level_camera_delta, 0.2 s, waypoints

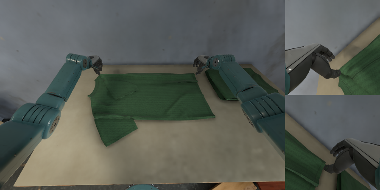R 349 439 611, 0 95 31, 0 -31 95, 45, tips 15 17 124, 21 77 125, 4 77 125. L -276 435 603, 0 95 31, 0 31 -95, 45, tips 15 -17 124, 21 -77 125, 4 -78 125. Base. Head 0 49. Camera 513, 0 75 66, 100 0 0

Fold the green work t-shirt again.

R502473476493500500502t500500500m500502500 L503472467492500500502t500501500m500500500 B500500500
